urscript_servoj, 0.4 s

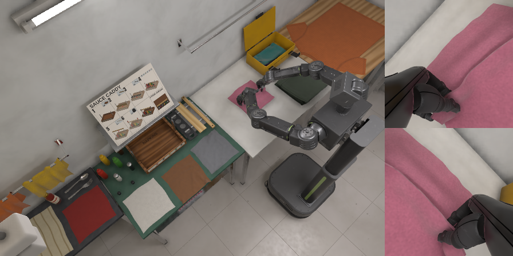R joints 72 15 -100 55 64 -52 53, 629 -88 30, -24 0 -97, 97 0 -24, 0, tips 14 33 105, 20 42 106, 2 38 105, -10 38 102, -23 40 92. L joints 72 14 -100 53 64 -52 51, 634 85 31, -24 0 -97, -97 1 24, 0, tips 15 -35 106, 17 -47 107, 7 -44 108, -11 -38 102, -23 -40 92. Torso joints 780. Base. Camera -137 986 1821, 42 -24 -87, -64 -76 -10
servoj([1.2533, 0.2638, -1.7515, 0.9606, 1.1125, -0.9050, 0.9274]) # right
rq_move(255) # right
set_thumb([0.014, 0.033, 0.105]) # right
set_index([0.020, 0.042, 0.106]) # right
set_middle([0.002, 0.038, 0.105]) # right
set_ring([-0.010, 0.038, 0.102]) # right
set_little([-0.023, 0.040, 0.092]) # right
servoj([1.2480, 0.2401, -1.7368, 0.9180, 1.1214, -0.9032, 0.8897]) # left
rq_move(255) # left
set_thumb([0.015, -0.035, 0.106]) # left
set_index([0.017, -0.047, 0.107]) # left
set_middle([0.007, -0.044, 0.108]) # left
set_ring([-0.011, -0.038, 0.102]) # left
set_little([-0.023, -0.040, 0.092]) # left
set_torso([0.780])
set_base([0.000, 0.000, 0.0000])

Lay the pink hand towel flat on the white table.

servoj([1.2414, 0.2341, -1.7424, 0.8970, 1.1445, -0.9076, 0.8753]) # right
set_thumb([0.016, 0.058, 0.094]) # right
set_index([0.016, 0.028, 0.100]) # right
set_middle([0.004, 0.033, 0.102]) # right
servoj([1.2352, 0.2111, -1.7246, 0.8509, 1.1579, -0.9069, 0.8323]) # left
set_thumb([0.016, -0.063, 0.094]) # left
set_index([0.017, -0.031, 0.101]) # left
set_middle([0.004, -0.032, 0.102]) # left
set_little([-0.023, -0.039, 0.092]) # left
set_base([0.000, 0.000, -0.0001])
